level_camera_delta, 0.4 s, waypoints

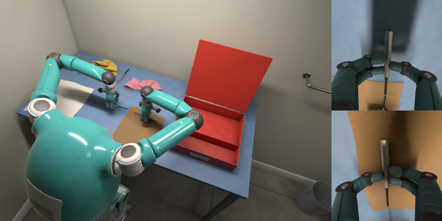R -39 1041 730, 0 100 1, -34 1 -94, 8, tips 0 -14 129, 12 11 130, -12 11 131. L -246 1020 798, 1 100 0, 29 0 96, 6, tips 0 13 130, 12 -10 131, -12 -11 130. Base. Camera 1053, 6 79 61, 100 -7 0

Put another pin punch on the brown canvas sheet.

R500509500500499500492t500503498i500497498m500497499 L504499494500506500494t500496498i500504498m500503499
